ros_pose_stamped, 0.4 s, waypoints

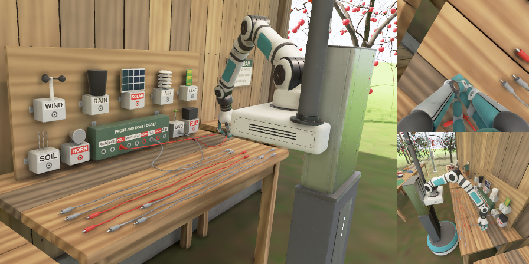R 538 -422 57, -8 -30 -95, 23 92 -31, 14, tips 0 7 142, -1 19 142, -15 -3 140, -21 4 137, -1 -9 139. Base. Camera -370 1099 514, 57 -78 -25, -79 -60 6
pose: {position: {x: 0.5380, y: -0.4216, z: 0.0568}, orientation: {x: -0.121, y: -0.980, z: 0.156, w: 0.021}}
gripper: {position: 0.0136}
thumb: {thumb_x: 0.0000, thumb_y: 0.0074, thumb_z: 0.1421}
index: {index_x: -0.0015, index_y: 0.0187, index_z: 0.1420}
middle: {middle_x: -0.0154, middle_y: -0.0029, middle_z: 0.1405}
ring: {ring_x: -0.0209, ring_y: 0.0040, ring_z: 0.1370}
little: {little_x: -0.0006, little_y: -0.0095, little_z: 0.1391}
base: {forward: 0.0000, left: 0.0000, turn_left: 0.000}

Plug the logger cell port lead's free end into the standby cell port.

pose: {position: {x: 0.5464, y: -0.3928, z: 0.0717}, orientation: {x: -0.130, y: -0.983, z: 0.126, w: 0.010}}
gripper: {position: 0.0000}
thumb: {thumb_x: 0.0000, thumb_y: -0.0079, thumb_z: 0.1448}
index: {index_x: -0.0036, index_y: 0.0046, index_z: 0.1392}
middle: {middle_x: -0.0037, middle_y: 0.0036, middle_z: 0.1421}
ring: {ring_x: -0.0084, ring_y: 0.0074, ring_z: 0.1409}
little: {little_x: -0.0070, little_y: -0.0043, little_z: 0.1411}
base: {forward: 0.0000, left: -0.0001, turn_left: 0.000}
